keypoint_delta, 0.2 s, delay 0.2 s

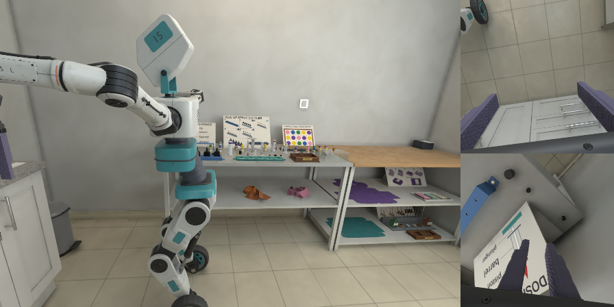R -424 279 1819, 23 96 18, -64 0 77, 27. L -553 225 437, 0 100 0, 9 0 -100, 128. Base. Camera 469, 1 28 96, 100 -4 0

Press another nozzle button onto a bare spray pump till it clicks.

R501500500500500500500500500 L501500500500499500500499500 B549500500
